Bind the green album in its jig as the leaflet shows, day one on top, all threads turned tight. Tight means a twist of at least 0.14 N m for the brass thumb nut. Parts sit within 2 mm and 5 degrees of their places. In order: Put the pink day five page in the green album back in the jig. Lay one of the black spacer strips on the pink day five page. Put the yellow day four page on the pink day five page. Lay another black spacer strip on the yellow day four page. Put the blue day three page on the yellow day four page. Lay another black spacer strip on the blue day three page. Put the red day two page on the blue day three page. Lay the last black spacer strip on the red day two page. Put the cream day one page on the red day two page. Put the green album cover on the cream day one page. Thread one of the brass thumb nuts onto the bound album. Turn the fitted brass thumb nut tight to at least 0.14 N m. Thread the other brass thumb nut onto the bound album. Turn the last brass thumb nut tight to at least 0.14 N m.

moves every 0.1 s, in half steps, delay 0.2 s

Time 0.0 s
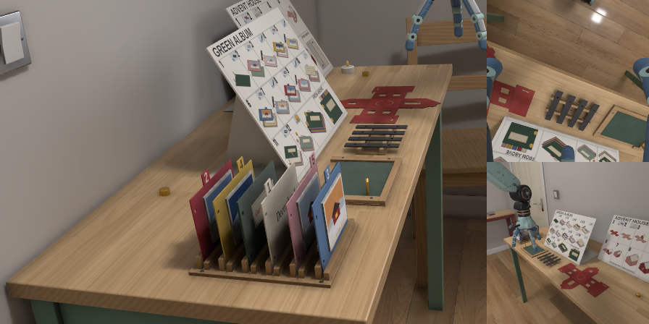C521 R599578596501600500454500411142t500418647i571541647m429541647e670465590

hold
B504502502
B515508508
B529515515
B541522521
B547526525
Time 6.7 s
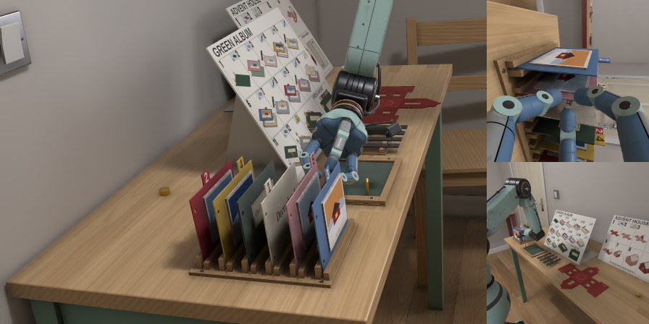C521 R524605504468524409440420500016t500484646i514508646m486508646e580511572

R490504477
R492506477
R493506480
R495504485
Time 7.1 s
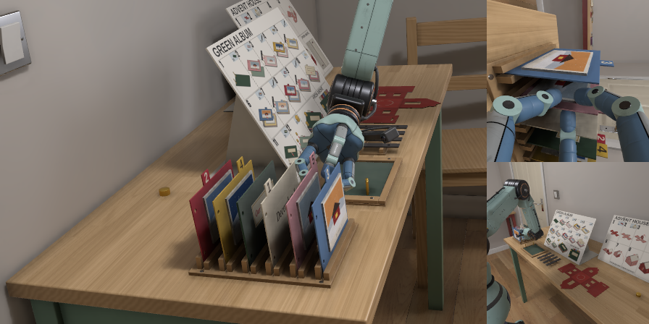C521 R522606499468525409440420499016t500484646i514508646m486508646e579512569

R497502492
hold
Rm499501501
Rt500505500i496498500m503499501
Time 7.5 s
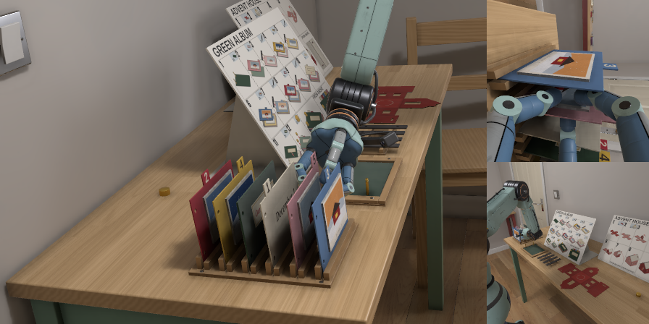C521 R521607496468525409440420500016t500484646i514508646m487507646e579514567

hold
Rt500505500i496498500m504498500
Rt500505500i496498500m505497500
Rt500500499i496497500m500499500
Rt500499500i495497500
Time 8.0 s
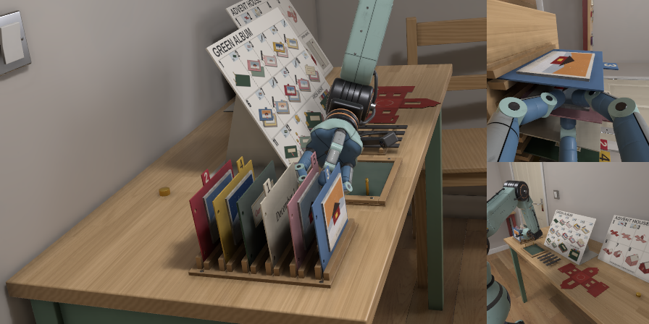C521 R521607496468525409440420500009t500488647i511507647m489507647e579514567

Ri494497500
Rt500501500i497499499m503498498
Rt500509496i489494493m514492493
Rt500516491i480489485m523487485
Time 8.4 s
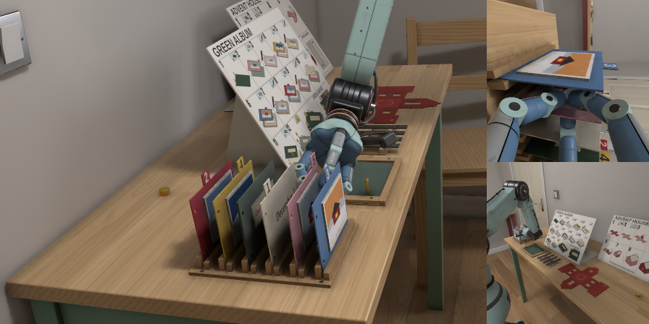C521 R521607496468525409440420500007t500488647i509504647m488507648e579514567

Rt500520488i475487479m528484479
R500498500
Ri476489481
hold
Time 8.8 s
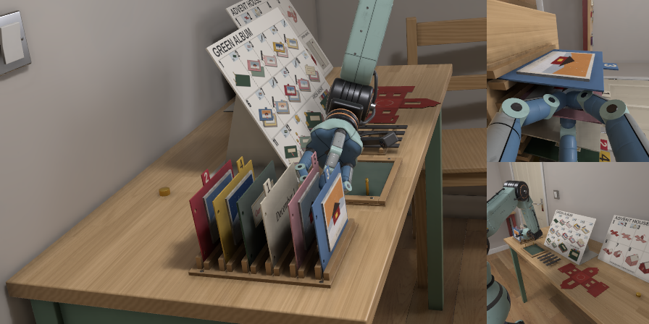C521 R521607496468525409440420500001t500491645i506501646m491506647e579514567

hold
R499486502
R500472504
R504462517
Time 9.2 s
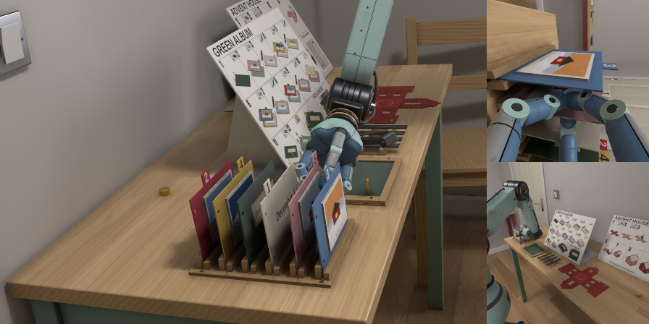C521 R521606496468525409440420500001t500492645i506501645m491506647e579514567

R509456533
R515452555
R523454573i476488481m527483479
R529460586
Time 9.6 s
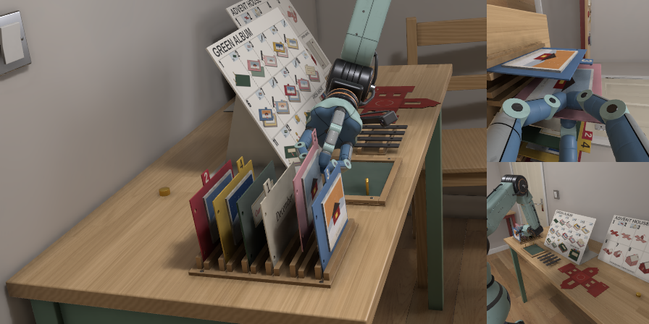C521 R522599500468525409440420500000t500492645i506501645m491506647e582507570

R531468591
R534478595
R534486595499498497500
R532494589499500491500
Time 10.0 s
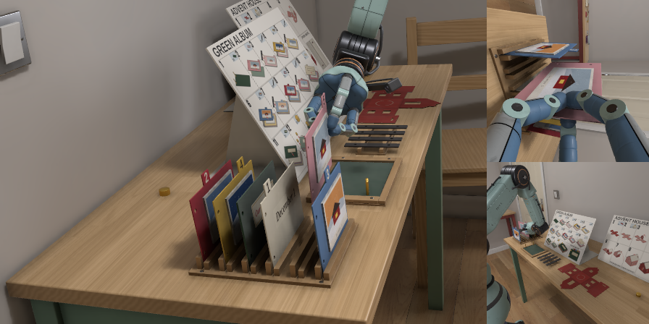C521 R529589520467525409440420500000t500492645i506501645m491506647e588497581

R530498582496502483500
R525506568492502471500
R518512558491504458500
R517516551491506451500
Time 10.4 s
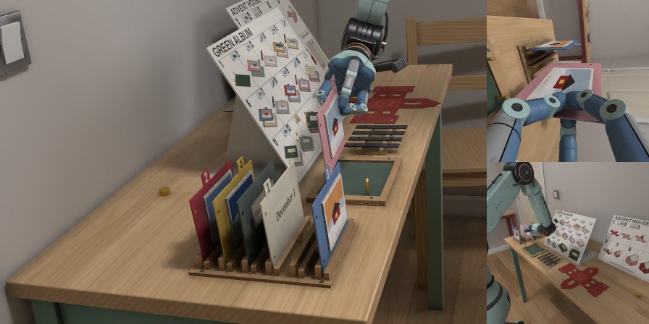C521 R536588539469526409433426502000t500492645i506501645m491506646e592493592

R516516547490508449500
R516516547489508446500
R516518547489508446500
R516518547489508446500
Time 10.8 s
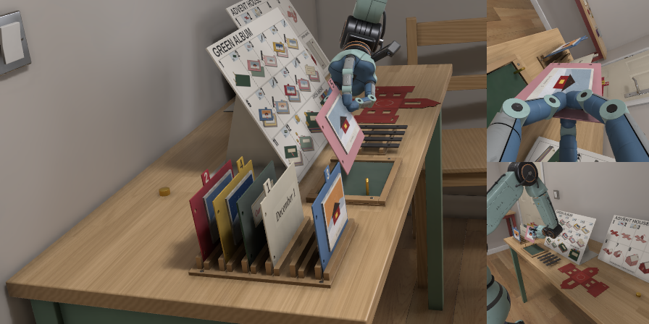C521 R539591550474529408411456511000t500492645i506501645m491506646e593494598

R514516546488508448500
R516518547489508446500
R516518547489508446500
R516518547489508446500
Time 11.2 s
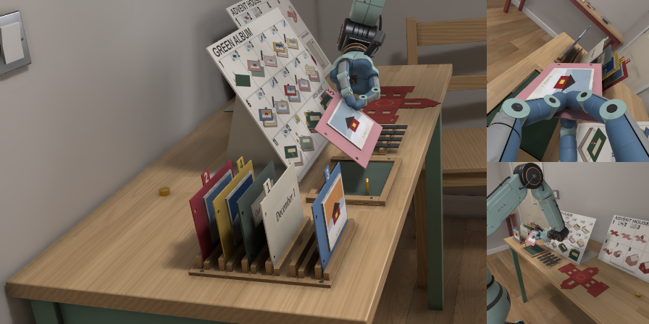C521 R543595559479530407402490518000t500492645i506501645m491506646e592498605

R514516546488506448500
R514518542487506450500
R512520537490508453500
R508526523493506463500
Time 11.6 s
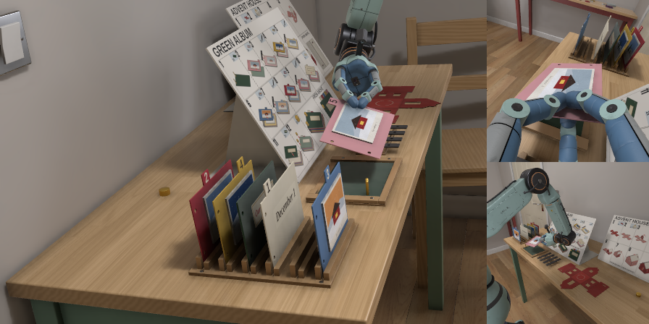C521 R547599570487528405409535523000t500492645i506501645m491506646e591503612

R502528507496504477500
R496528494497502490500
R496526488499500497500
R497514490
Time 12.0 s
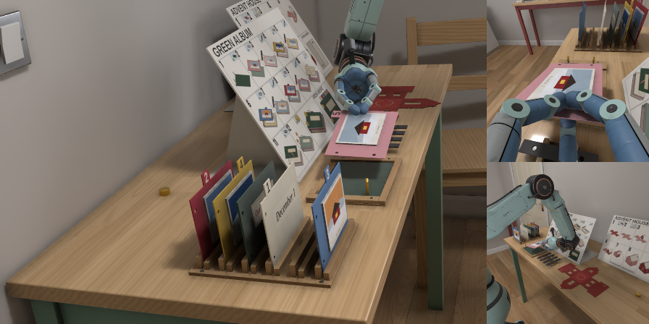C521 R548604574489526404421557524000t500492645i506501645m491506646e589509616

hold
R500500500m526484480
hold
R498500495
R490498475501500498500
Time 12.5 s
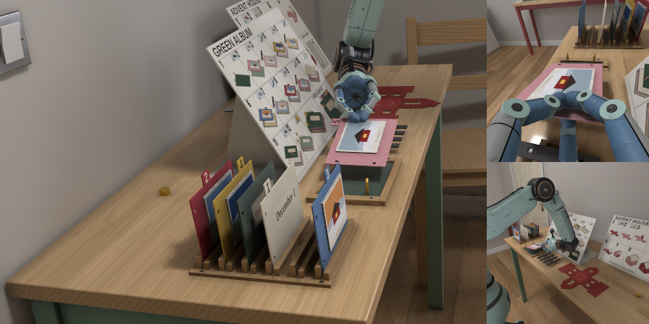C521 R548607572490526404421557524000t500492645i506501645m491506646e587512616

R480496456501500496500
R478496451
R482496457501502498500
R487496467501502498500
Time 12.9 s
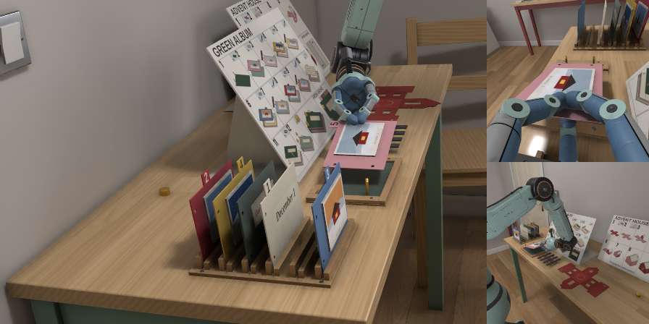C521 R546606567490526404422558524000t500492645i506501645m491506647e586511612

R492498477
R492502486
R495504492
R498504493
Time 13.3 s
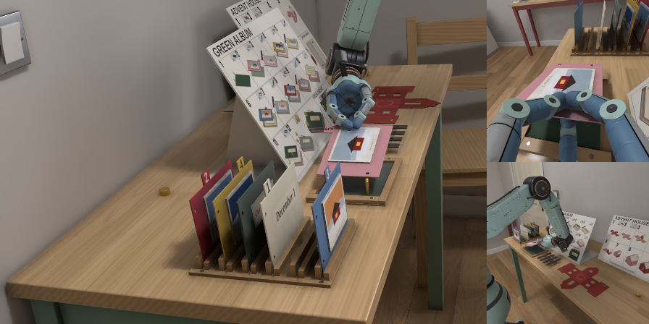C521 R542606560490527404423559525000t500492645i506501645m491506647e585510608

R500506496
R499508497
R500510500
R500510500505500498500
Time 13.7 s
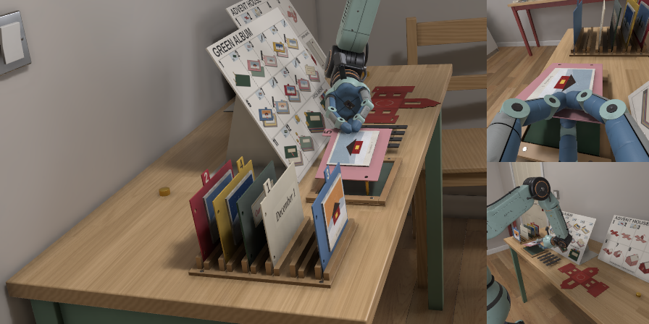C521 R542607558490527404423559525000t500492645i506501645m491506647e584511607

R499510497510500495500
R498510495510500495500
R498510495510500495500
R497508497
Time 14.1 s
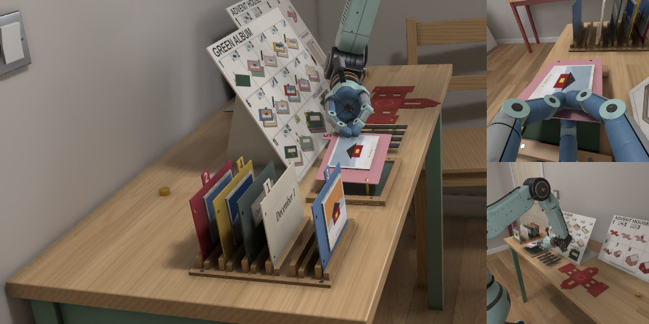C521 R542609558490531405424559527001t500492645i506500645m491506646e584511606

hold
R501502498502500501500
R501500498
hold
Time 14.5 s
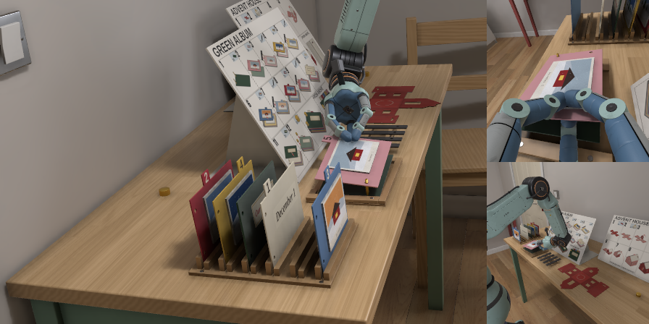C521 R541611558491535407425560529001t500492645i507499645m492506647e584511605

hold
R503500499501502498500
R505500498501504498500
R507502498500506500500m525483480
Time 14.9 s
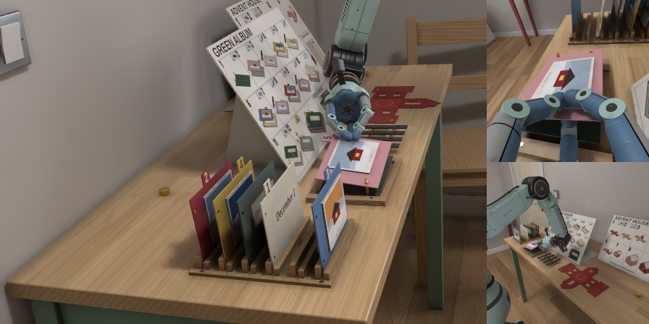C521 R542611558491535407425559530001t500492645i507499645m492506647e584510605

R509502499500506500500
R509500499502506501500
R507500498502506501500
R506500500500506500500
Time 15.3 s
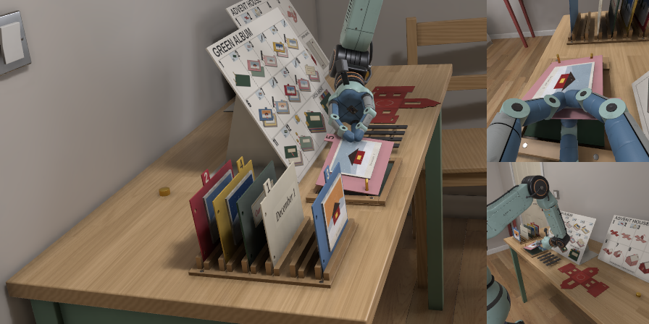C521 R543611558487535407426560532000t500492645i507499645m493506646e584509605

R506500500
R504500500500502500500
hold
R498500499500498500500m524482480
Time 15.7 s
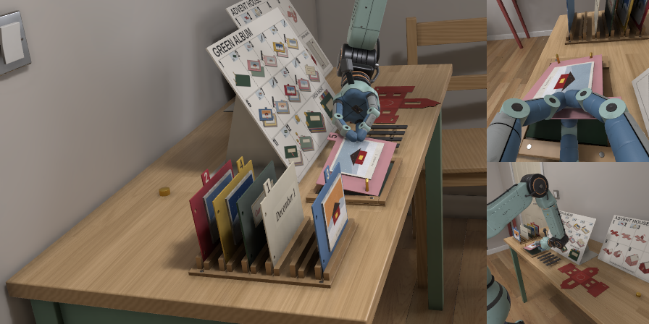C521 R544611557484536408428559536000t500492645i507499645m493506646e585508605

R496500500500496500500
R494500500500496500500
hold
R500500500m524483480
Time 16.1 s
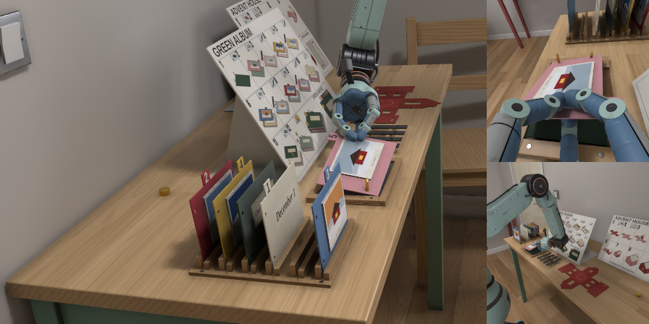C521 R544611557485536408427559535000t500492645i507499645m493506646e585508605

R504500501500502500500
hold
hold
hold
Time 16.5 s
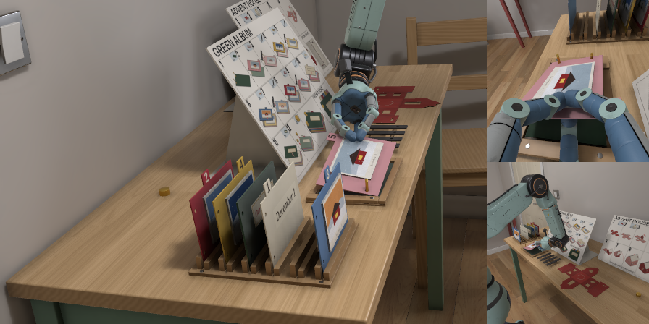C521 R544611557485536408427559535000t500492645i507499645m493506646e585508605

Rt500516490i478491484m521485483
Rt500507496i490496494m509493494
Rt500499500i501500500m499500500
Rt500497500i502501500m498501500
Rt500496500i504502500m497502500
Rt500492500i508507500m492504499
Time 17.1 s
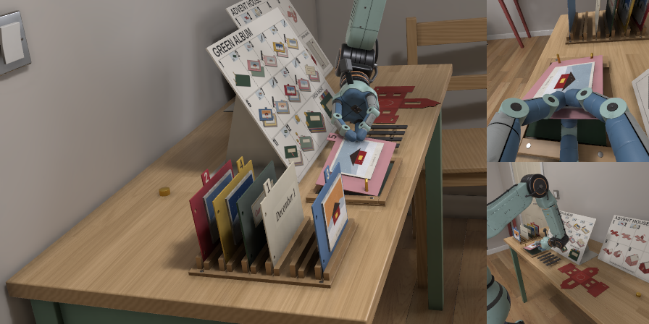C521 R544611558485536408427559535004t500490646i508499646m491507647e585508605

Ri508509500m491503499
Rt500494501i506508501m494502500
Rm498500500
hold
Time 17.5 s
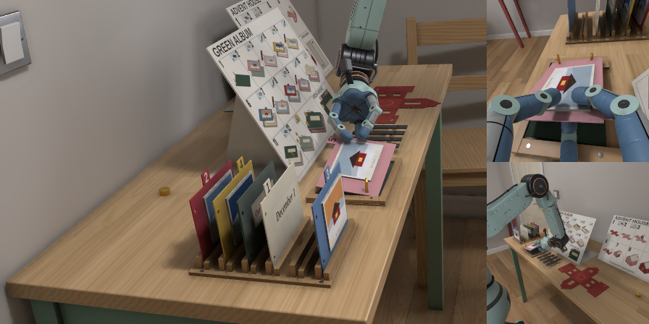C521 R544611558485536408427559535018t500483646i514505646m485510646e585508605

hold
Rm500499500
R501502498
R499502497503498499500
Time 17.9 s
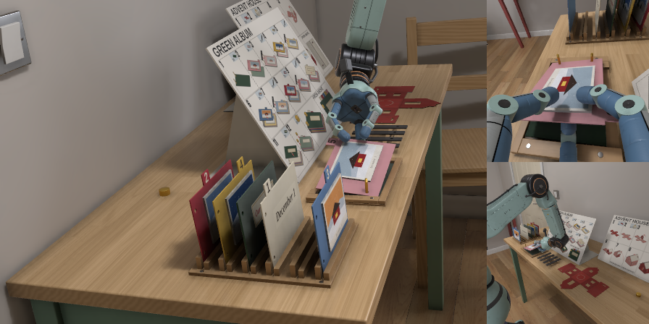C521 R544611558485536408427559535024t500480647i517509646m483511646e585508605

R498504499507496498500i500501500
R496504499515494499500
R497506497522490498500
R496508494526490495500
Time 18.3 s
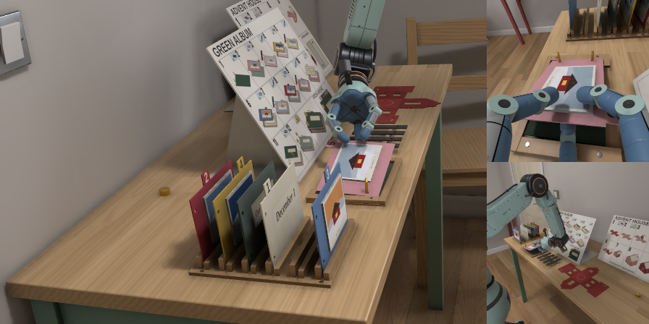C521 R544612557487539409427558536024t500480647i517510646m482510646e585508605

R496512494528492494500
R498512495529494492500
R499512497530496490500
R499510502529498492500
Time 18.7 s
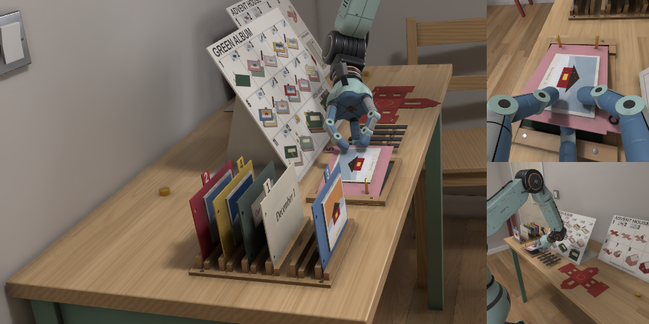C521 R543614557495556418426553541024t500480647i517510646m482510646e587503600

R502508507524500492500
R506502513520502493500
R507496520516500493500
R507494520513500494500
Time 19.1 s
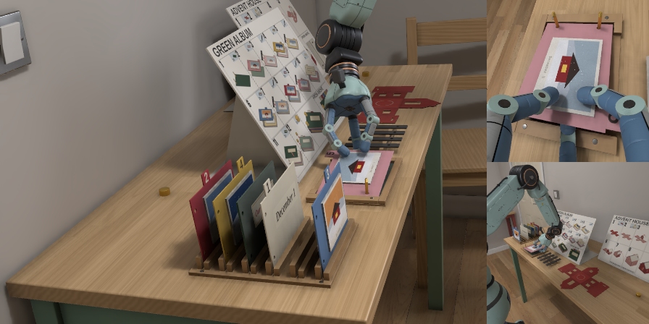C521 R544617558500571430429549551024t500480647i517510646m482510647e589498595

R506496517510500495500m501499500
R505496510
hold
hold
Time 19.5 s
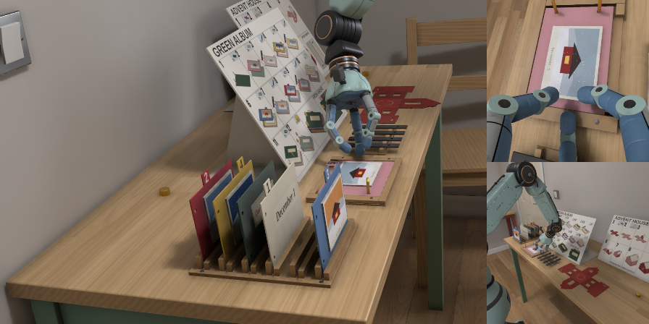C521 R545616562502577436431547555024t500480647i518510647m482510647e591495595

R505490510
R509478521t500496500i503501500m497502500
R513472528503494497500
R514476531507486492500
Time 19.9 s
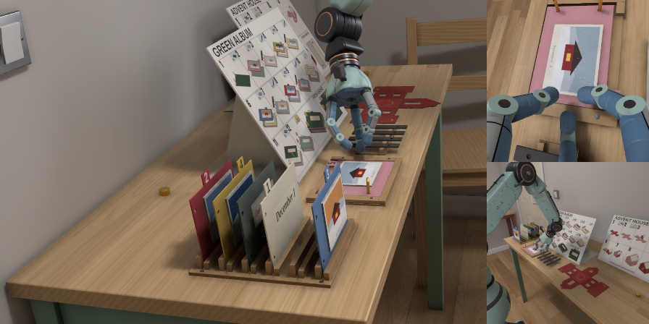C521 R546614564502577436431547555024t500480647i518510647m483510647e592494595

R515484527514478486500i501501500
R516492521517470483500
R516496519521464480500
R516500519521462478500
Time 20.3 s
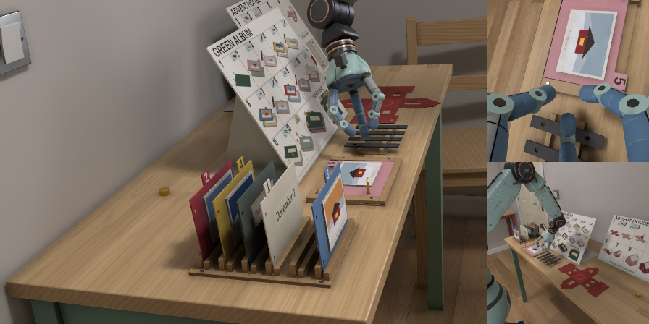C521 R549610570515581443428548550031t500476647i520511647m480512647e595492596

R516500519521462478500
R514502518521464478500
R514508514518468481500
R511516511514476486500
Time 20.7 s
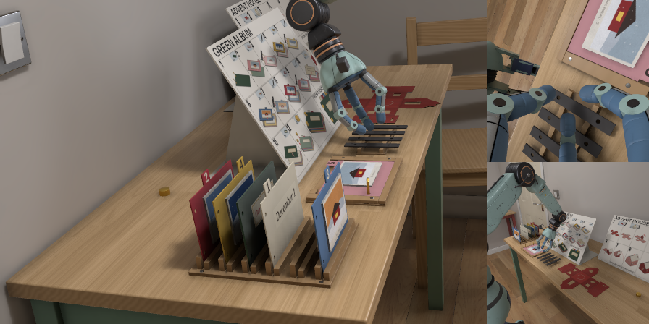C521 R554610575541584464424553536031t500476647i520512647m480512647e591495592

R506520507509486493500
R504520501503492497500
R503514499
hold
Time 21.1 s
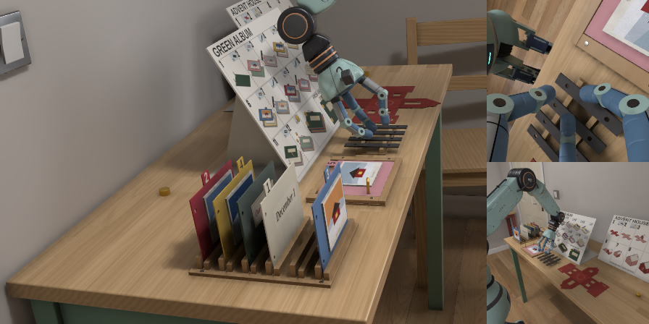C521 R556613577553582479423557529031t500476647i520512647m480512647e586501588

R500500500
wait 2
R501504498
R501510498501498498500
R501514498
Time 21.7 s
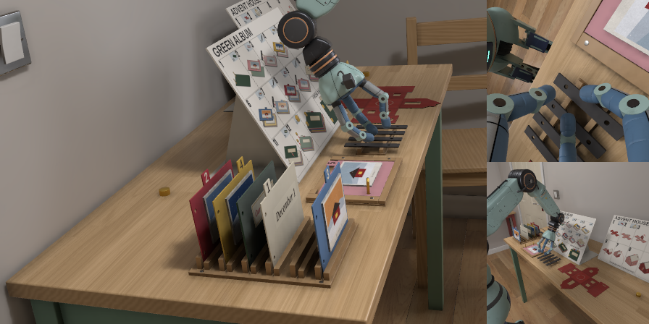C521 R556614577553582479423557529031t500476647i520512647m480512647e585502588

R499516497
R499516497
R499512497
R496508494
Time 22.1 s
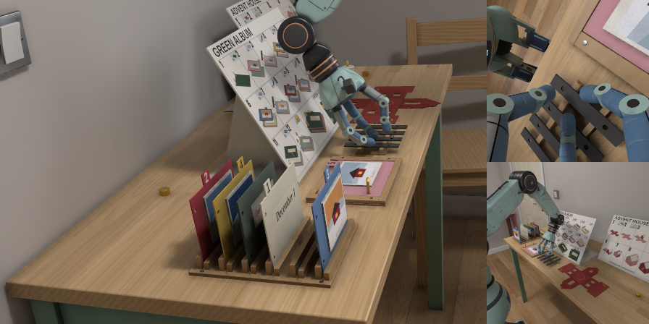C521 R556617577554582480423558528031t500476647i520512647m480512647e584504588

R495506490
R496504488
R496502488
R498502493
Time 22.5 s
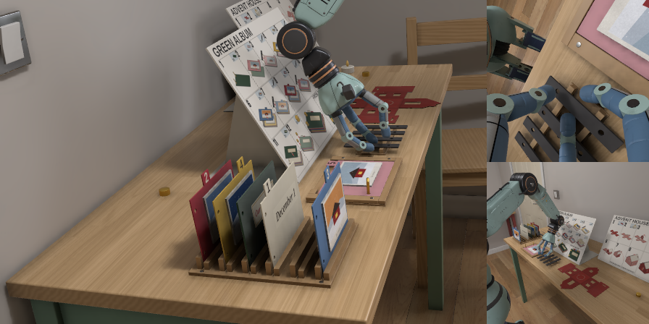C521 R556619576554582480423558528031t500476647i520512647m480512647e583506587

R499504497
R500508500
R500510500t500506500i495497500m506497500
R501506503t500503499i498499499m502499499
